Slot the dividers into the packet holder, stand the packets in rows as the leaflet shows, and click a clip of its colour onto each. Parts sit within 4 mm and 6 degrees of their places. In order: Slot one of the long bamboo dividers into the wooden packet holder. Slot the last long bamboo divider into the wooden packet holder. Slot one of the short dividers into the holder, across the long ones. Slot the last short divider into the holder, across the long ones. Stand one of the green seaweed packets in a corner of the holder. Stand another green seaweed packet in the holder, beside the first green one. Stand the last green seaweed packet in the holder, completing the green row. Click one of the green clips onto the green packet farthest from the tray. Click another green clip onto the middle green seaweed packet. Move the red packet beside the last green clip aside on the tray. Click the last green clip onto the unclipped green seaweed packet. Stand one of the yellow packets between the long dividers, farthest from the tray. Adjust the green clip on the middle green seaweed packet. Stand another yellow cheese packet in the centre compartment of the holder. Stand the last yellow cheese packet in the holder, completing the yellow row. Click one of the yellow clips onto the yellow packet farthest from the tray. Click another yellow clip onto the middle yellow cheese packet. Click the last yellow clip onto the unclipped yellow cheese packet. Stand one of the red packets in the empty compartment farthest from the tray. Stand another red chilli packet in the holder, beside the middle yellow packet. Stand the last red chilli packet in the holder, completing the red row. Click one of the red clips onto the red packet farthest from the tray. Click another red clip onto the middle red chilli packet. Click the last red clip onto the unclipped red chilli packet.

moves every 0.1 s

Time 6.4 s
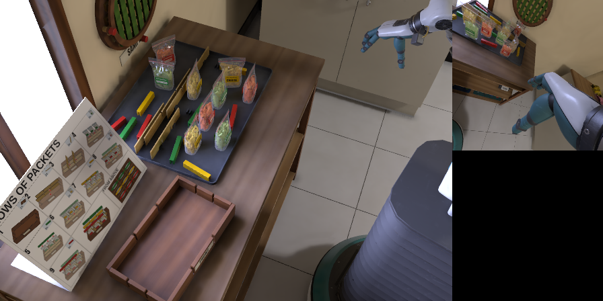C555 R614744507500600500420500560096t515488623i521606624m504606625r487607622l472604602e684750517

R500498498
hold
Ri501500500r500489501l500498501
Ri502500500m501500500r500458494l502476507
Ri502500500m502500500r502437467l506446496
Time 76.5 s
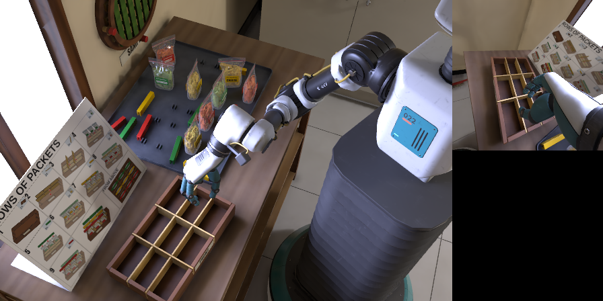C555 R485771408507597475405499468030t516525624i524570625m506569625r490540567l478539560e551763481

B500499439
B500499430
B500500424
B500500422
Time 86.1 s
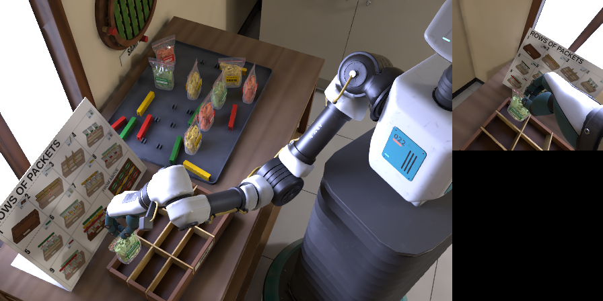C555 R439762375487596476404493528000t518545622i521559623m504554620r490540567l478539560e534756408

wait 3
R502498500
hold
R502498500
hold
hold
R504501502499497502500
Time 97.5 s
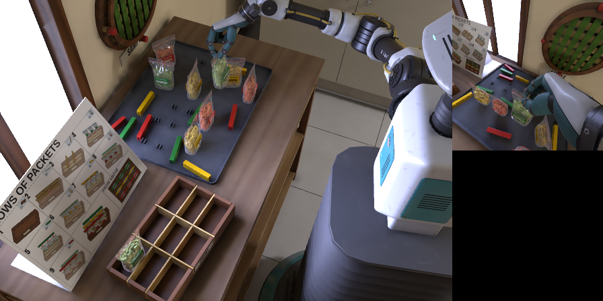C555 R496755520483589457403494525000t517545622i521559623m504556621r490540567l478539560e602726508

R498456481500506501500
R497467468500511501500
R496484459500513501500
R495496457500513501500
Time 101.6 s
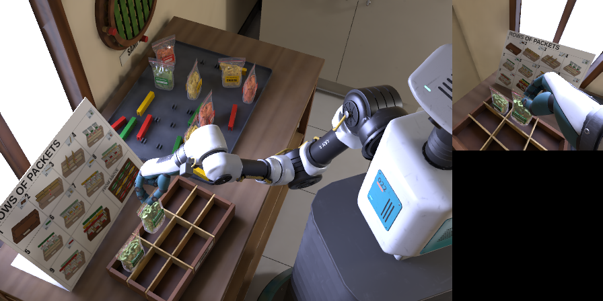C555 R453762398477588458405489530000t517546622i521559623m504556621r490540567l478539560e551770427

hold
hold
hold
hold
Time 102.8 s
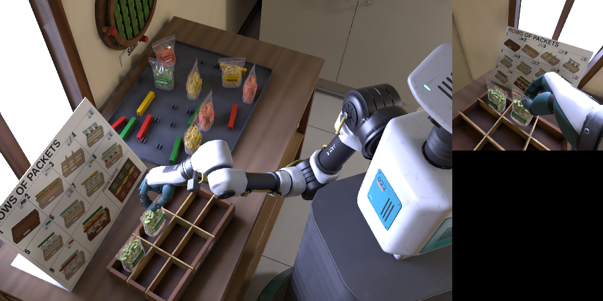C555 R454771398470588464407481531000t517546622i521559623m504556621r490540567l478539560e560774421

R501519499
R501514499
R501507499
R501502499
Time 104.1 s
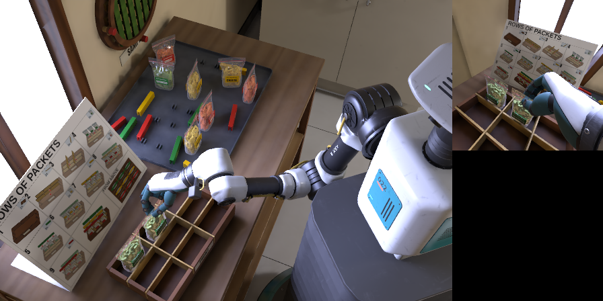C555 R454777398469588464407480532000t518544623i521559623m504556621r490540567l478539560e563774421

Rt500497500i500505501m500505501
Rt499485501i500511501m500512502
R501496499t498482501i501512501m501513503
R501485499t498486501i502508501m501507503
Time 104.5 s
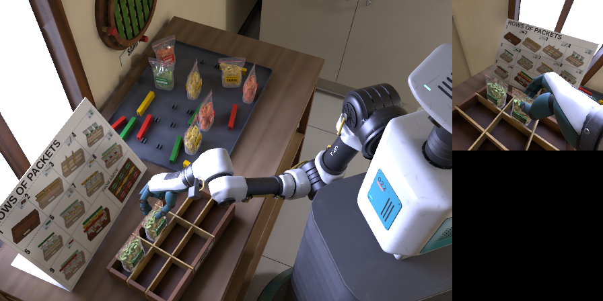C555 R454777398469588464407481532021t517532623i521570625m505567623r490540567l478539560e563774421

R500472499t499493501i502500501m501502502
R499457501i501497500m501500501
R498450505500502499500i501497500
R492456520501506497500t499499500
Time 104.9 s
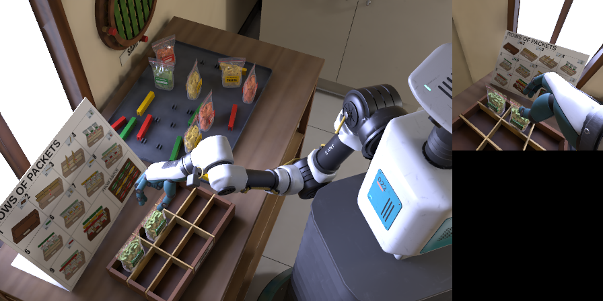C555 R454765398469588464407480532030t516525624i523570625m506569625r490540567l478539560e555772421

R487471535502510495500
R484489547503513495500
R484500552503515495500
R485505554503515495500
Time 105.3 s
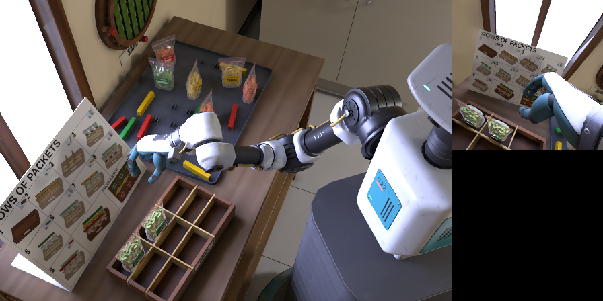C555 R447757416470591472413486547030t515524624i524570625m506569625r490540567l478539560e545765438

R486504554503515495500
R488503555502516495500
R489502555502516496500
R490501556502515496500
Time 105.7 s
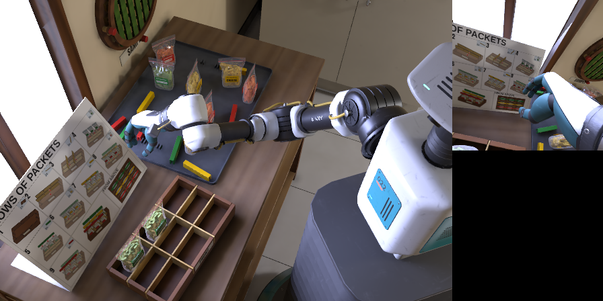C555 R442759439471594481424490565030t515524624i524570625m506569625r490540567l478539560e543755456

R492500556501515496500
R494498557501516497500
R495497557501516497500
R496496556501516498500
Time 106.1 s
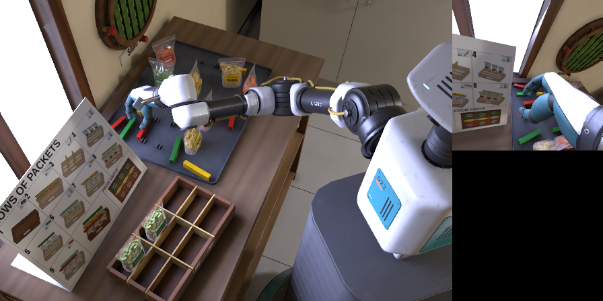C555 R439759463472595488440493579030t515524624i524570625m506569625r490540567l478539560e542743469

R497495556500516498500
R500495556500516498500
R501493557500516498500
R503492557500516498500
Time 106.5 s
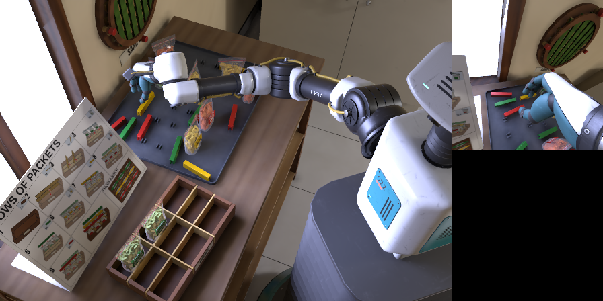C555 R438758487473596493458495591030t515524624i524570625m506569625r490540567l478539560e541733475

R505492557500516499500
R507492555500516499500
R508491556500516499500
R510490555500516499500
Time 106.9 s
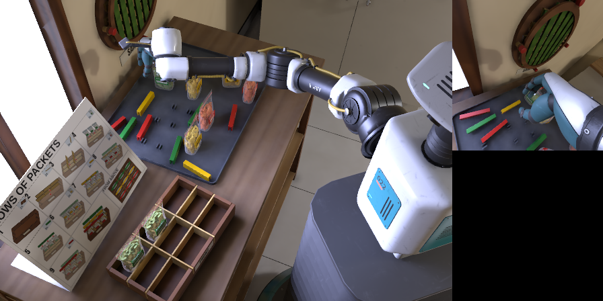C555 R440755510474597498480497598030t515524624i524570625m506569625r490540567l478539560e538727477

R512491555500516500500
R514497554499517500500
R514506550499516500500
R512524535500512500500
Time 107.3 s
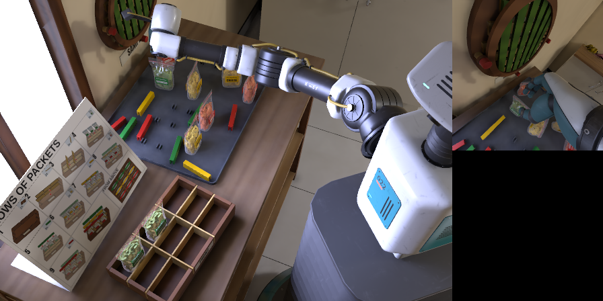C555 R445754533474597502502499600030t515524624i524570625m506569625r490540567l478539560e531724474

R508537520500507500500
R505540507
R502531500501501500500
R502517497
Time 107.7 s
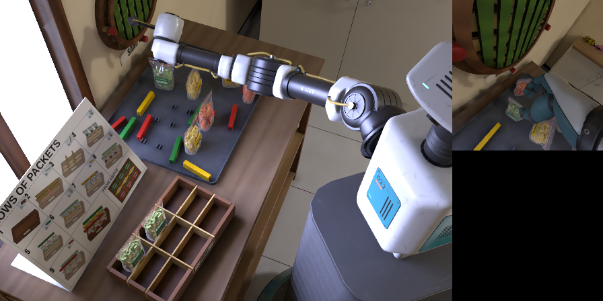C555 R447769539475597503509499600030t515524624i524570625m506569625r490540567l478539560e528728469

R502506497
hold
hold
hold
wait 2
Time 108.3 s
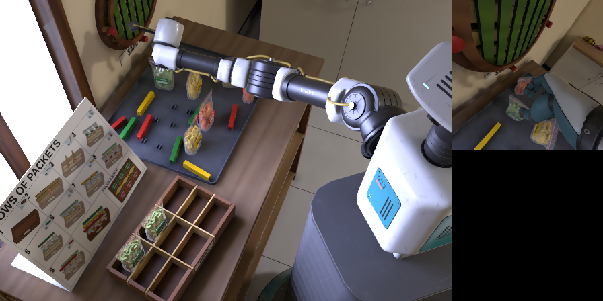C555 R447771539475597504509499600030t515524624i524570625m506569625r490540567l478539560e527729469

R503497497
hold
hold
hold
R502504498
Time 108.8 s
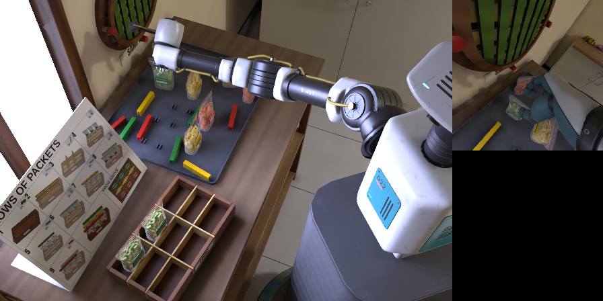C555 R447771538475597504509499600030t515524624i524570625m506569625r490540567l478539560e528729469

R503510497
R503515497
R503514498
R502514498
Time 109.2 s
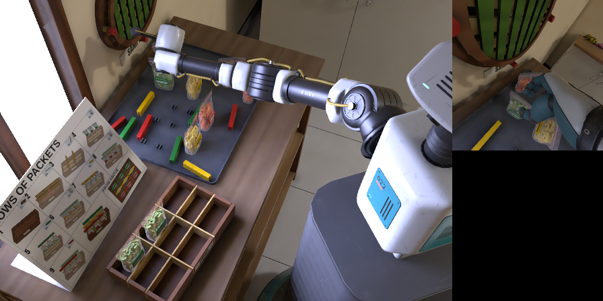C555 R447777538475597503509499600030t515524624i524570625m506569625r490540567l478539560e528731468

R502511498
R502506498
hold
hold
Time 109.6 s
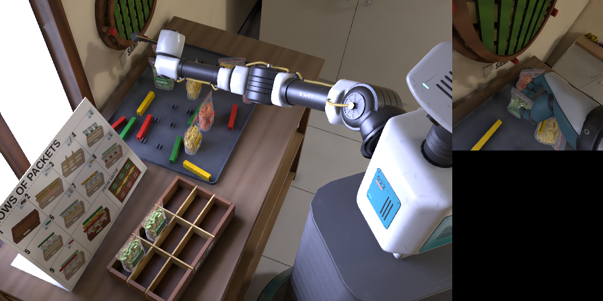C555 R447781538475597503509499600030t515524624i524570625m506569625r490540567l478539560e526732466

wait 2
Rt501507500i497496500m498496501
Rt501511500i498492498m498492497
Rt501511500i499492498m498492497
Rt501512499i500492498m500492497
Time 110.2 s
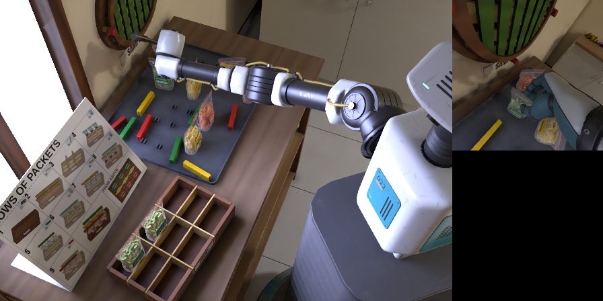C555 R447780538475597504509499600014t516533624i522562624m504562623r490540567l478539560e526732466

Rt502513497i500493498m500493497
Rt502513497i499494499m500494498
Ri499494498m500494497
Rt502513495i499493498m500494498
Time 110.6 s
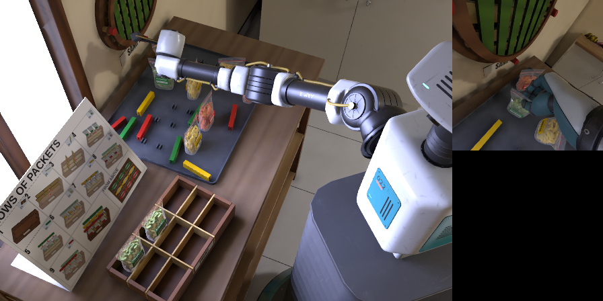C555 R447780538475597504509499600000t517543623i521558623m504556621r490540567l478539560e526732466

Rt502517492
Rt502519491
Rt501519490
Rt501519490
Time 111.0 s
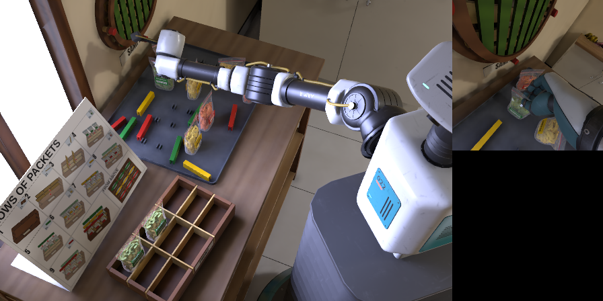C555 R447780538475597504509499600000t518544623i521558623m504555621r490540567l478539560e526732466

Rt500519490m501496498
R502493498
R502484498
R502475499
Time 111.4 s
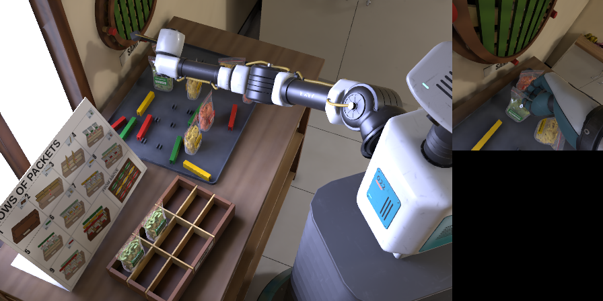C555 R447778538475597504509498600000t517545622i521559624m504556621r490540567l478539560e527731467

R503472499
R503477498
R503487498
hold
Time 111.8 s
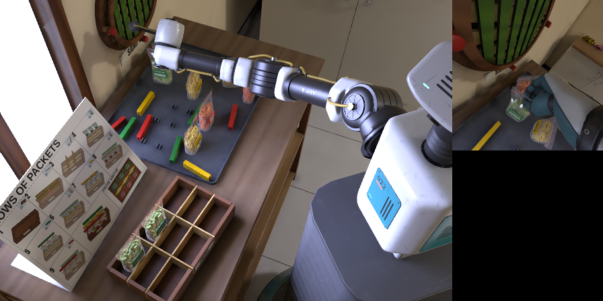C555 R447770538474597504509498600000t517545622i521559624m504556621r490540567l478539560e529729470

hold
hold
R502495498
R502488498e497490497
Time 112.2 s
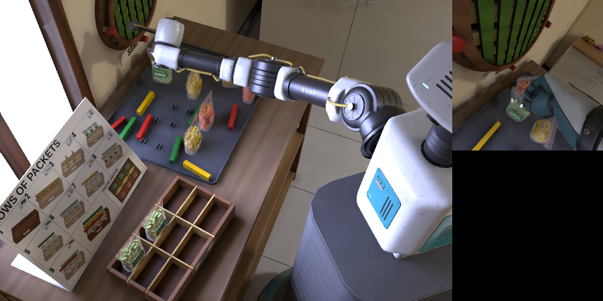C555 R447770538475597504509499600000t517545622i521559624m504556621r490540567l478539560e529729470

R502479499e496481496
R502471499e496474497
R503472498e497476497
R502475498e497478497
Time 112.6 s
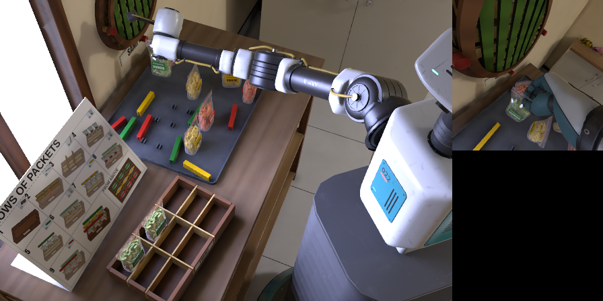C555 R447762538474597504509499600000t517545622i521559624m504556621r490540567l478539560e529721470

R502479498e496479496
R502486498e496480495
R502491498e496486495
hold
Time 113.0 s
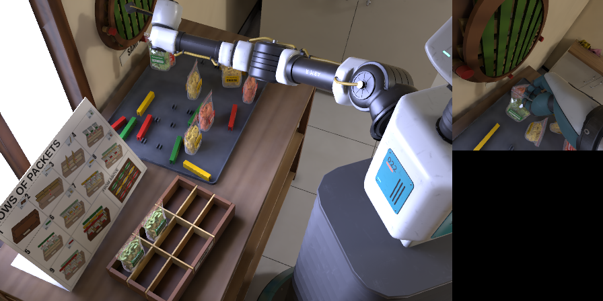C555 R447755538474597504509499600000t517545622i521559624m504556621r490540567l478539560e528713469

hold
hold
hold
R502496497
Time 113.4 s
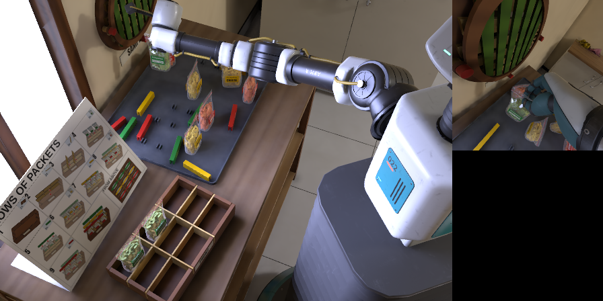C555 R447755538475597504509499600000t517545622i521559624m504556621r490540567l478539560e528714469

R500497487501496500500
R498498475501491500500
R496499461501486500500
R495498451501483500500
